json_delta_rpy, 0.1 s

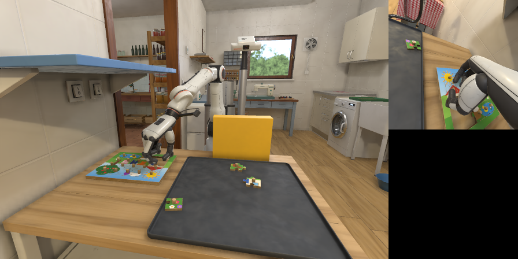R 622 -195 45, 4 -2 -100, 82 -58 5, 10, tips 24 44 154, 25 89 156, 9 60 100, -14 58 87, -31 56 79. Base. Camera 1303 81 377, -95 -18 -26, -19 98 -1

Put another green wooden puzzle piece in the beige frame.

{"arm": {"position": {"x": 0.8, "y": 22.6, "z": 2.6}, "rotation": {"roll": 0.1, "pitch": -0.1, "yaw": -4.0}, "ring": {"ring_x": 0.1, "ring_y": 0.3, "ring_z": 1.5}}}
